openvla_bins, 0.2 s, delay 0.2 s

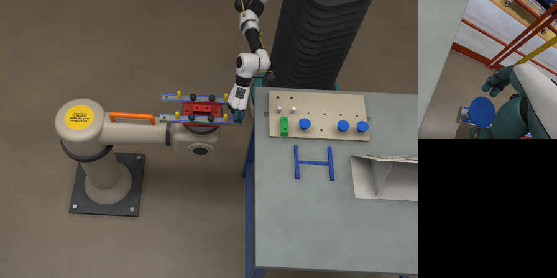R 130 -106 1837, 0 47 88, -29 85 -45, 57, tips 15 11 124, 24 83 125, 6 83 125, -10 41 62, -22 40 56. Base. Camera 2524, 2 -47 -88

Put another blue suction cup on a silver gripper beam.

169 131 129 129 117 110 154 128 128 128 128 128 128 128 129 128 128 128 129 128 128 128 128 128 128
